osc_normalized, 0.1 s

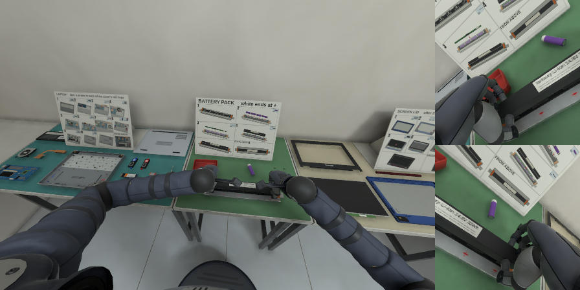R 459 -179 47, 0 0 -100, 100 1 0, 14, tips 17 26 107, 17 66 108, 6 44 67, -10 40 59, -21 39 53. L 454 67 47, 0 0 -100, -100 -2 0, 14, tips 17 -26 107, 17 -66 108, 6 -44 68, -9 -40 60, -21 -40 54. Base. Camera 131 10 612, 70 9 -71, 12 -99 0

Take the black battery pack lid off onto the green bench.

[0.001, 0.000, 0.028, 0.000, 0.000, 0.000, 1.00, 0.000, 0.000, 0.000, 0.000, 0.000, 0.000, 0.000, 0.000, 0.000, 0.000, 0.000, 0.000, 0.000, 0.000, 0.000, 0.001, -0.001, 0.031, 0.000, 0.000, 0.000, 1.00, 0.000, 0.000, 0.000, 0.000, 0.000, 0.000, 0.000, 0.000, -0.011, 0.000, -0.006, -0.010, 0.000, -0.002, -0.007, 0.000, 0.000, 0.000]
